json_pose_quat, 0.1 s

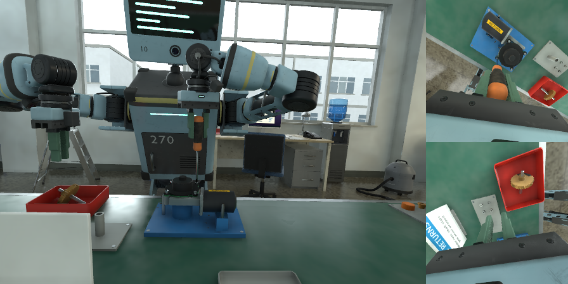R 434 -253 187, 1 0 -100, -100 2 -1, 19. L 367 97 247, -2 1 -100, 34 -94 -1, 29. Base. Camera 995 107 318, -99 6 -15, 5 100 4
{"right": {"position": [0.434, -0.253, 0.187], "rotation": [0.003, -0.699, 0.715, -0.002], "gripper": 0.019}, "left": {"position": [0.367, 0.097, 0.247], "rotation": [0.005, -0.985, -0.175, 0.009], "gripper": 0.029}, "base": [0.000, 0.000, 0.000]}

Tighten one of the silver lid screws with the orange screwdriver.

{"left": {"position": [0.367, 0.096, 0.245], "rotation": [0.002, -0.997, 0.078, 0.004], "gripper": 0.000}}
